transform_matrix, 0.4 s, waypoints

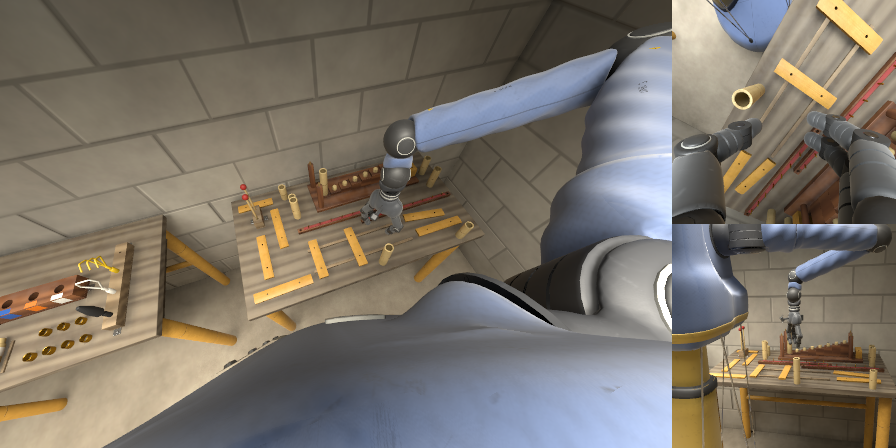R 494 -298 209, 1 0 -100, 83 56 1, 57, tips 0 -41 176, 15 39 178, -15 39 178. Base. Head -16 58. Camera 122 -27 919, 50 -14 -85, -28 -96 0
matrix: -0.560 0.828 0.009 0.494 0.828 0.560 -0.001 -0.298 -0.006 0.007 -1.000 0.209; gripper: 0.057; thumb: 0.000 -0.041 0.176; index: 0.015 0.039 0.178; middle: -0.015 0.039 0.178
base: 0.000 0.000 0.000
head: -0.279 1.018

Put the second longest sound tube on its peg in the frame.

matrix: -0.561 0.828 0.003 0.416 0.828 0.561 -0.003 -0.328 -0.004 0.001 -1.000 0.199; gripper: 0.058; middle: -0.015 0.040 0.178
